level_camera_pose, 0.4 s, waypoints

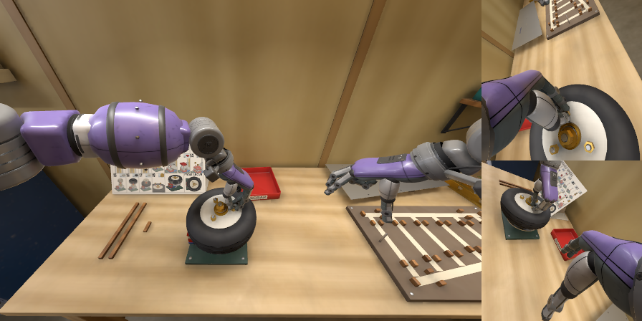R 266 289 252, 0 100 0, -71 0 71, 96, tips 15 -12 123, 23 106 124, 6 106 125, -10 40 66. L -21 363 306, -24 97 -9, -91 -26 -33, 0, tips 17 -40 123, 23 -58 126, 6 -46 122, -10 -43 56. Base. Head 0 34. Camera 1359, 0 56 83, 100 0 0
R567572313500600500429500571096t500500500i500500500m500500500r500500500 L495591327476597491409474467000t500500500i500500500m500500500r500500500 B500500500 E500500

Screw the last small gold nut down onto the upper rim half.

Rm501500500 L495592327477597489414474456000t500476489i497519492m500500501
